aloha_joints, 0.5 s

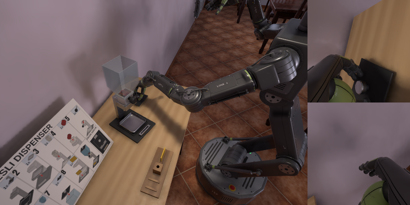R joints 55 47 -14 119 -127 89 -95, 528 -232 435, 43 65 -63, 86 -51 6, 96, tips 15 -12 123, 21 106 124, 4 106 125, -13 107 122, -28 104 102. L joints 52 36 -56 60 36 -46 3, 659 352 32, 11 36 -93, -96 30 0, 44, tips 15 -17 124, 24 -77 125, 7 -76 125, -10 -40 66, -21 -39 60. Torso joints 460. Base. Camera 28 910 762, 48 -55 -69, -76 -65 -1
[0.910, 0.636, -0.974, 1.056, 0.621, -0.807, 0.057, 0.46, 0.015, -0.017, 0.124, 0.024, -0.077, 0.125, 0.007, -0.076, 0.125, -0.010, -0.040, 0.066, -0.021, -0.039, 0.060, 0.962, 0.821, -0.246, 2.079, -2.212, 1.546, -1.657, 1.00, 0.015, -0.012, 0.123, 0.021, 0.106, 0.124, 0.004, 0.106, 0.125, -0.013, 0.107, 0.122, -0.028, 0.104, 0.102, 0.460, 0.000, 0.000, 0.000]

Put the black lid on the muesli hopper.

[0.910, 0.636, -0.974, 1.056, 0.621, -0.808, 0.057, 0.29, 0.015, -0.025, 0.124, 0.024, -0.067, 0.125, 0.007, -0.066, 0.125, -0.010, -0.040, 0.066, -0.021, -0.039, 0.059, 0.962, 0.821, -0.246, 2.080, -2.212, 1.546, -1.656, 1.00, 0.015, -0.012, 0.123, 0.021, 0.106, 0.124, 0.004, 0.106, 0.125, -0.013, 0.107, 0.122, -0.028, 0.104, 0.102, 0.460, 0.000, 0.000, 0.000]
